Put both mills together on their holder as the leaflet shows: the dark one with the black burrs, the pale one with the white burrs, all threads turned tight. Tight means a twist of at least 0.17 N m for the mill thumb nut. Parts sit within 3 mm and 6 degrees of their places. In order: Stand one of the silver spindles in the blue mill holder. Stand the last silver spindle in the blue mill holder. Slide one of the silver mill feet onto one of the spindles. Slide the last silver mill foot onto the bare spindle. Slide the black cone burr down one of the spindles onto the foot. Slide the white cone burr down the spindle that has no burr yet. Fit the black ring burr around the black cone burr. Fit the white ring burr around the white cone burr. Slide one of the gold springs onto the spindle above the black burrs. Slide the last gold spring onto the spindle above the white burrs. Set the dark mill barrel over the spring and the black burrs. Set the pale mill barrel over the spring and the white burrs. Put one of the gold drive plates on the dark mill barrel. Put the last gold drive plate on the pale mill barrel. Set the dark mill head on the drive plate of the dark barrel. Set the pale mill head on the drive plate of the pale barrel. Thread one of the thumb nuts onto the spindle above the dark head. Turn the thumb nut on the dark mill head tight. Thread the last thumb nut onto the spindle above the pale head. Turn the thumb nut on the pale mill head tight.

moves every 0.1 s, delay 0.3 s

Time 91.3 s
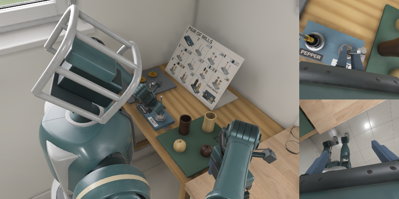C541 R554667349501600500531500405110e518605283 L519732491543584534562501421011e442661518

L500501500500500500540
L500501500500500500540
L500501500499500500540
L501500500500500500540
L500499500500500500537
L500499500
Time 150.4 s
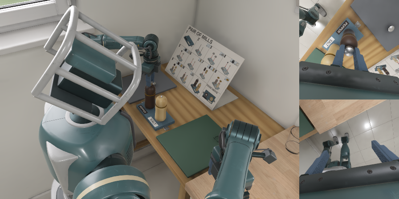C541 R553667349501600500531500405110e518605283 L505705512499600501547499588024e431655517

L501502500500559501500
L500502500500560500500
L500502500500560500500
L500502500500560500500
L500502500500560500500
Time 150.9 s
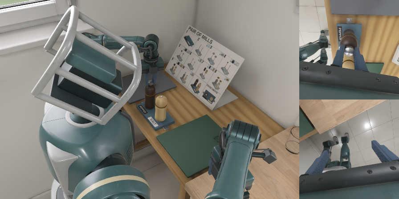C541 R553667349501600500531500405110e518605283 L505705512499600501600500510024e431655517

L500502500500559500500
L500502500500559500500
L500502500500560500500
L500502500500560500500
L500502500500560500500
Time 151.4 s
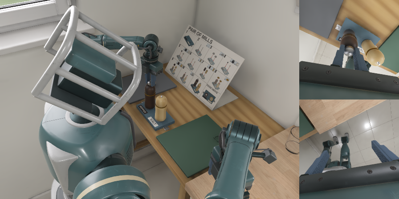C541 R553667349501600500531500405110e518605283 L505705512500600501556501417024e431655517

L500502500500560500500
L500502500500559500500
L500502500500559500500
L500502500500560500500
L500502500500560500500
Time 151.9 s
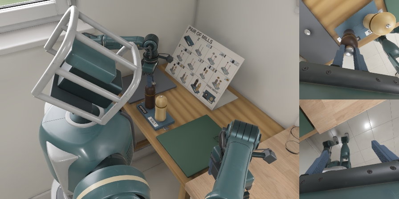C541 R553667349501600500531500405110e518605283 L505705512500600501452500412024e431655517

L500502500500560500500
L500502500500560500500e499498500
L500502500500559500500
L500502500500559500500
L500502500500560500500
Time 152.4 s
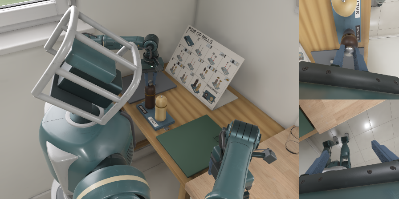C541 R553667349501600500531500405110e518605283 L505705512499600501400499502024e431655517

L500502500500560500500
L500502501500560500500
L500502501500556500500
L500502500500536500500
L500502500500514500500
